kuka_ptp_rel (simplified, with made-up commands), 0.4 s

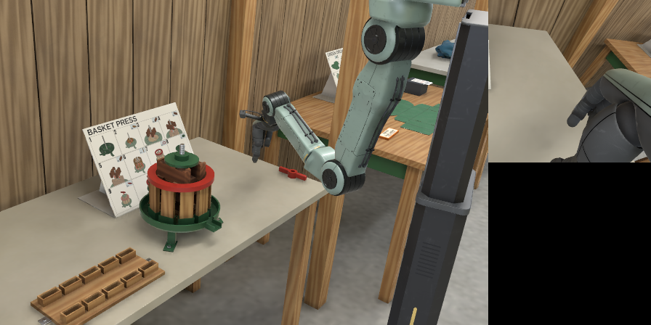R joints 32 6 108 -15 -81 34, 517 -307 164, 9 5 -99, 42 -91 -1, 31, tips 19 22 149, 20 91 150, 8 52 89, -14 48 80. Torso joints 748. Base. Camera -120 1359 930, 34 -84 -41, -91 -41 8

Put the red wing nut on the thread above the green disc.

PTP_REL {A1 7.38, A2 5.35, A3 -13.44, A4 -6.03, A5 3.70, A6 8.46}
GRIP(31.0)
